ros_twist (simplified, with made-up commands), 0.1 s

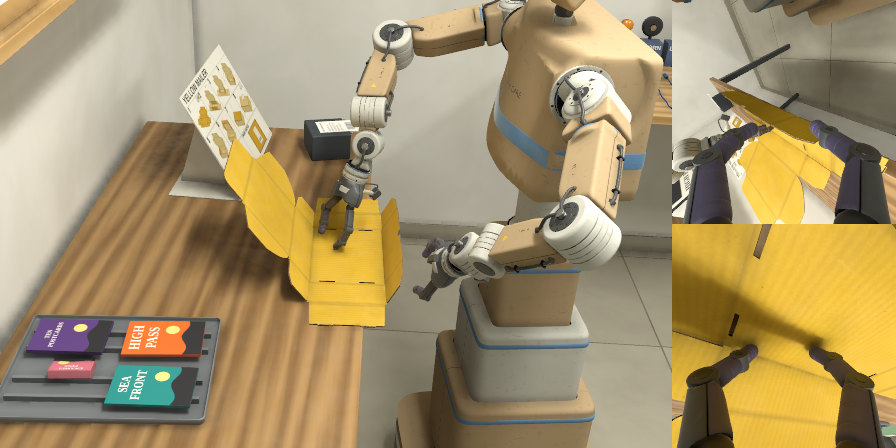R 459 -70 19, 35 15 -92, -39 92 1, 59, tips 0 -38 146, 0 38 146. L 284 178 78, 25 -75 -61, 29 66 -69, 60, tips 0 38 146, 0 -38 146. Base. Camera 596 1700 1048, -7 -87 -49, -100 7 3

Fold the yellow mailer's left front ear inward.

right_twist: {linear: {x: 0.000, y: 0.000, z: 0.000}, angular: {x: 0.00, y: 0.00, z: 0.00}}
right_gripper: {position: 0.064}
right_thumb: {thumb_x: 0.000, thumb_y: 0.000, thumb_z: 0.000}
right_index: {index_x: 0.000, index_y: 0.009, index_z: 0.004}
left_twist: {linear: {x: 0.007, y: 0.022, z: -0.003}, angular: {x: 0.00, y: 0.00, z: 0.00}}
left_gripper: {position: 0.060}
left_thumb: {thumb_x: 0.000, thumb_y: 0.000, thumb_z: 0.000}
left_index: {index_x: 0.000, index_y: 0.000, index_z: 0.000}
cmd_vel: {linear: {x: 0.000, y: 0.000}, angular: {z: 0.00}}
